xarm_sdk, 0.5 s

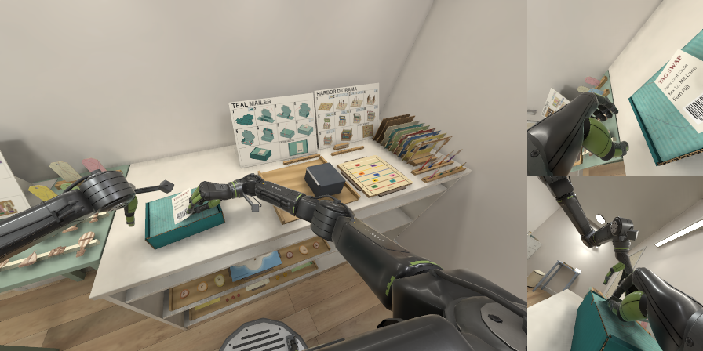R 480 137 930, -18 83 -52, -9 51 85, 0, tips 16 44 123, 16 53 125, 7 45 63, -10 43 56, -22 42 51. L 486 302 963, -5 31 -95, -95 -30 -5, 55, tips 15 -12 124, 21 -82 125, 4 -82 125, -13 -82 122, -28 -84 110. Base. Camera 104 -17 1405, 71 -16 -69, -22 -98 0
right.set_servo_cartesian([480.4, 136.8, 929.9, 121.4, -0.9, -168.3])
right.set_gripper_position(0)
right.move_thumb(15.6, 43.9, 122.7)
right.move_index(16.4, 53.4, 124.6)
right.move_middle(6.8, 45.0, 62.8)
right.move_ring(-10.3, 42.8, 55.9)
right.move_little(-21.9, 42.0, 51.2)
left.set_servo_cartesian([486.0, 302.1, 963.4, -177.0, 17.8, -71.8])
left.set_gripper_position(485)
left.move_thumb(14.8, -12.0, 124.3)
left.move_index(21.4, -81.6, 125.2)
left.move_middle(3.6, -82.1, 125.4)
left.move_ring(-12.7, -82.4, 121.7)
left.move_little(-27.9, -84.4, 109.5)
base.move(0.0, 0.0, 0.0)

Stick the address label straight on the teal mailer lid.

right.set_servo_cartesian([480.2, 137.1, 929.8, 121.3, -0.9, -168.3])
right.move_thumb(20.4, 57.5, 117.4)
right.move_index(20.2, 35.5, 116.3)
right.move_middle(6.8, 45.1, 63.3)
right.move_ring(-10.5, 43.1, 55.6)
right.move_little(-21.5, 42.0, 51.3)
left.set_servo_cartesian([497.3, 256.7, 958.6, -177.1, 14.3, -71.7])
left.set_gripper_position(488)
left.move_thumb(14.9, -11.9, 124.3)
left.move_index(21.4, -81.7, 125.2)
left.move_middle(3.7, -82.0, 124.8)
left.move_ring(-12.6, -82.6, 121.7)
left.move_little(-27.8, -84.4, 109.5)
